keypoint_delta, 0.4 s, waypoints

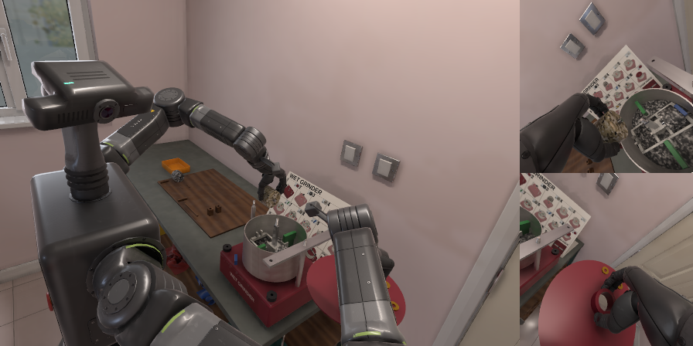R 251 470 473, 0 100 0, 79 0 61, 41, tips 15 17 124, 24 73 125, 6 74 125, -10 43 56, -22 42 51. L 71 462 822, -8 99 11, -80 0 -61, 53, tips 15 -13 124, 23 -81 125, 6 -81 125, -10 -43 55, -22 -42 50. Base. Camera 812, 4 43 90, 100 -8 0

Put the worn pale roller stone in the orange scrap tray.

R500499499512501510488501492t502530492i498485497m500485496r500500500l500500500 L500499499512500510488500492t502463490i499520497m500518495r500500500l501501500 B492536475
